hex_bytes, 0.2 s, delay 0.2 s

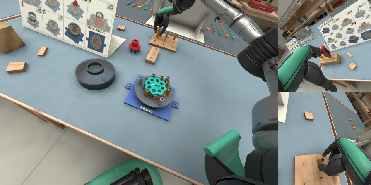R 148 243 600, 0 100 -1, -60 0 80, 11, tips 15 28 124, 15 65 126, 6 43 74, -10 40 66, -22 39 59. L -391 -28 147, -2 98 18, 7 18 -98, 96, tips 15 12 123, 21 -106 124, 4 -106 125, -13 -107 122, -28 -104 102. Base. Head -26 35. Camera 1086, 13 80 58, 99 -16 0

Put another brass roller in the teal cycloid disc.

800800800800800800FA17FF83A80080F7BF800800800800800800800800800800800800800800800800000800800800800800800800800800800800800800800800800800800800800
